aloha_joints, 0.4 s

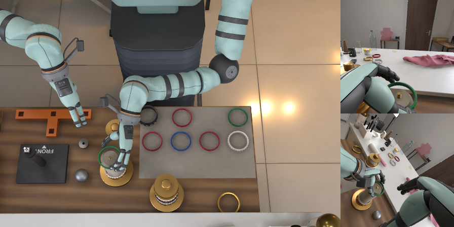R joints 82 84 -62 127 100 -76 70, 445 -208 312, 0 0 -100, 94 34 0, 81, tips 13 -10 103, 18 89 104, 3 90 105. L joints 54 5 -52 87 19 -83 139, 539 -140 173, 37 -65 -67, -90 -43 -8, 64, tips 12 -2 104, 18 -76 105, 3 -81 105. Torso joints 301. Base. Camera 848 33 1283, -37 0 -93, 1 100 0
[0.936, 0.086, -0.911, 1.520, 0.325, -1.456, 2.421, 0.79, 0.012, -0.002, 0.104, 0.018, -0.076, 0.105, 0.003, -0.081, 0.105, 1.428, 1.465, -1.080, 2.219, 1.737, -1.334, 1.219, 1.00, 0.013, -0.010, 0.103, 0.018, 0.089, 0.104, 0.003, 0.090, 0.105, 0.301, 0.000, 0.000, 0.000]

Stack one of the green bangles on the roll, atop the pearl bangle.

[0.901, 0.092, -1.018, 1.401, 0.201, -1.295, 2.492, 0.75, 0.012, -0.004, 0.104, 0.018, -0.075, 0.105, 0.003, -0.079, 0.105, 1.427, 1.465, -1.080, 2.219, 1.736, -1.333, 1.219, 1.00, 0.013, -0.010, 0.103, 0.018, 0.089, 0.104, 0.003, 0.090, 0.105, 0.301, 0.000, 0.000, 0.000]
